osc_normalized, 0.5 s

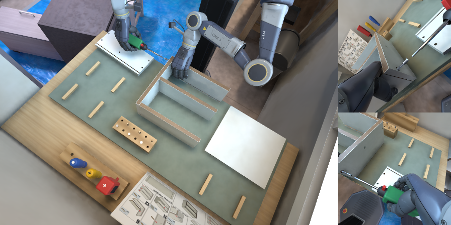R 329 -178 112, -42 30 -86, 91 6 -42, 36, tips 15 20 124, 21 71 125, 4 71 125, -12 71 122, -28 70 109. L 321 56 68, -1 18 -98, -100 2 2, 10, tips 5 -31 123, 20 -56 125, 6 -56 125, -12 -56 121, -28 -55 110. Base. Camera 786 240 840, -33 -14 -93, -55 83 7

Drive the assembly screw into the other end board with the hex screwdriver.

[-0.006, 0.026, -0.003, 0.019, 0.001, 0.012, 0.55, 0.000, 0.000, 0.000, 0.000, 0.000, 0.000, 0.000, 0.000, 0.000, 0.000, 0.000, 0.000, 0.000, 0.000, 0.000, 0.000, 0.000, 0.000, 0.000, 0.000, 0.000, 1.00, 0.000, 0.000, 0.000, 0.000, 0.000, 0.000, 0.000, 0.000, 0.000, 0.000, 0.000, 0.000, 0.000, 0.000, 0.000, 0.000, 0.000, 0.000]
